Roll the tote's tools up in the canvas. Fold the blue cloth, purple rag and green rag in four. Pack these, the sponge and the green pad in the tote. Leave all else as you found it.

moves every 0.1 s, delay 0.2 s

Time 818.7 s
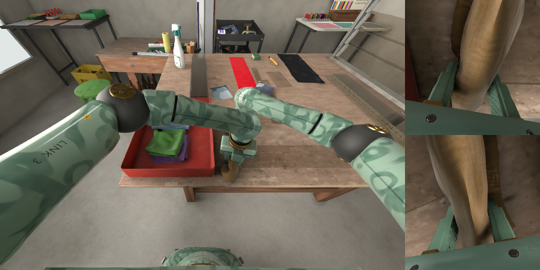C550 R543621344500600500402500520035e595562294 L535621315501600500598500480039e468542300 E500550

hold
hold
hold
R501500499501500500492
hold
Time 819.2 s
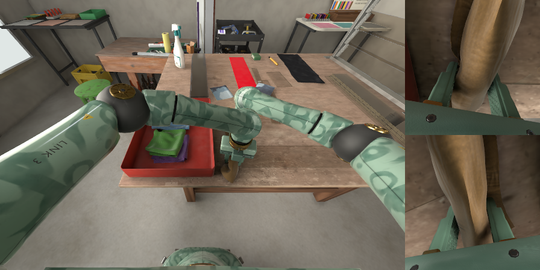C550 R543621344500600499402500520034e595562294 L535621315500600500598500480039e468542300 E500550

hold
R501502500499499500495 L499501500500500500490
L499500500500500500497
R499500499500499500500
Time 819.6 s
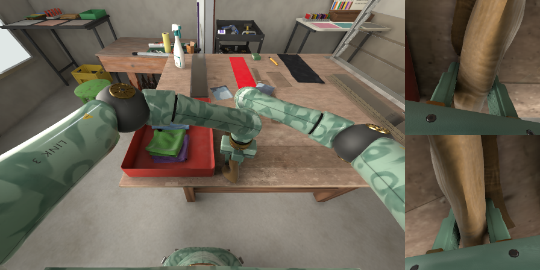C550 R543621344500600500402500520028e595562294 L535621315500600500598500481036e468542300 E500550

hold
L500500501
hold
R500499500500500500500 L500500500500500500500
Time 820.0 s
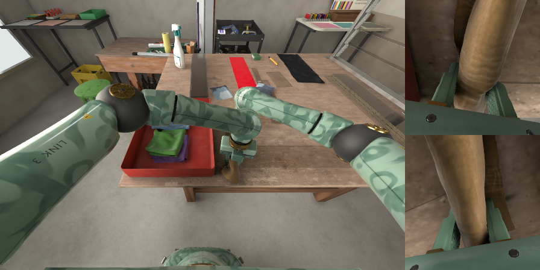C550 R543621344500600500402500520028e595562294 L534621315500600500598500480034e468542300 E500550

hold
hold
R500500499
hold
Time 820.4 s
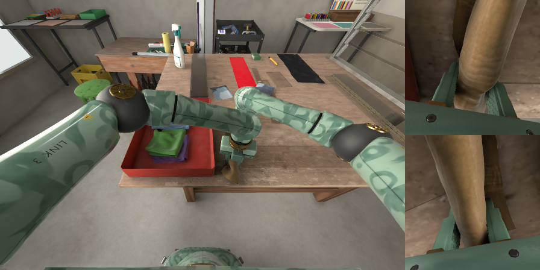C550 R543621344500600500402500520028e595561294 L535621315500600500598500480034e468542300 E500550

hold
hold
hold
hold
